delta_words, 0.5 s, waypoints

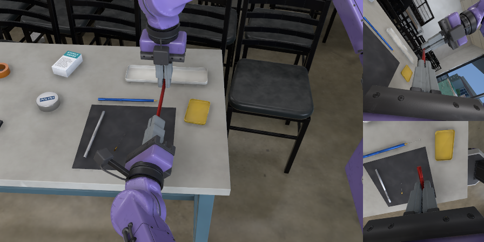R -33 534 632, 0 100 -1, 100 0 -10, 6. L -47 543 498, 10 1 100, 66 -75 -6, 2. Camera 693, 1 73 68, 100 -1 0

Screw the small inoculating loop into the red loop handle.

R right 0 tipaway 0 close 6 L right 0 tipaway 8 tipleft 78 close 2
